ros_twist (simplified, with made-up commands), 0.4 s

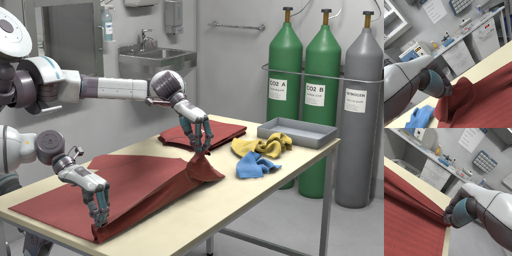R 893 -135 66, 25 3 -97, 96 12 25, 0, tips 20 48 153, 29 62 155, 6 61 153. L 850 324 156, 26 2 -97, -97 -3 -26, 0, tips 18 -47 155, 26 -60 154, 6 -64 154. Base. Camera 2039 -984 764, -65 70 -29, 73 68 0

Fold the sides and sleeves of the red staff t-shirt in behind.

right_twist: {linear: {x: -0.025, y: -0.003, z: 0.006}, angular: {x: 0.01, y: -0.08, z: 0.00}}
right_gripper: {position: 0.000}
right_thumb: {thumb_x: 0.000, thumb_y: 0.000, thumb_z: 0.000}
right_index: {index_x: 0.000, index_y: 0.000, index_z: 0.000}
right_middle: {middle_x: 0.000, middle_y: 0.000, middle_z: 0.000}
left_twist: {linear: {x: -0.063, y: -0.008, z: 0.011}, angular: {x: 0.00, y: -0.09, z: 0.15}}
left_gripper: {position: 0.000}
left_thumb: {thumb_x: 0.000, thumb_y: 0.000, thumb_z: 0.000}
left_index: {index_x: 0.000, index_y: 0.000, index_z: 0.000}
left_middle: {middle_x: 0.000, middle_y: 0.000, middle_z: 0.000}
cmd_vel: {linear: {x: 0.000, y: 0.000}, angular: {z: 0.000}}
